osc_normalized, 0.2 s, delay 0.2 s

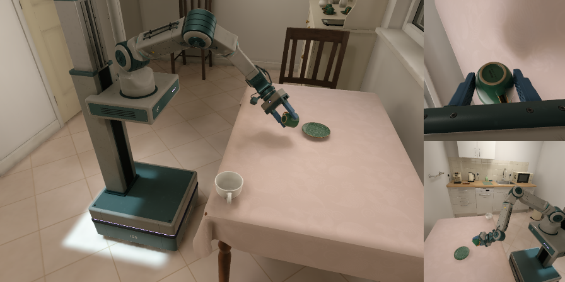R 718 -14 70, 70 -39 -59, -51 30 -81, 58. Camera 654 -1029 667, -20 79 -58, 97 24 -1

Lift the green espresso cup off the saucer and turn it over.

[-0.166, -0.060, -0.005, 0.274, -0.282, -0.482, 0.03]
